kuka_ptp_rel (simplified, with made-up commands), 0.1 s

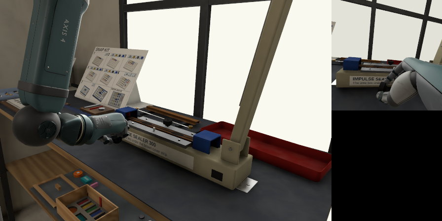R joints 85 55 143 -85 40, 130 -436 57, 43 -54 -72, -45 -83 34, 11, tips 15 29 124, 15 65 125, 6 45 64. Torso joints 700. Base. Camera -354 -82 310, 63 -72 -28, -74 -67 3

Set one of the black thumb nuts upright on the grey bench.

PTP_REL {A1 0.24, A2 0.57, A3 -0.14, A4 -0.62, A5 3.02}
GRIP(0.0)
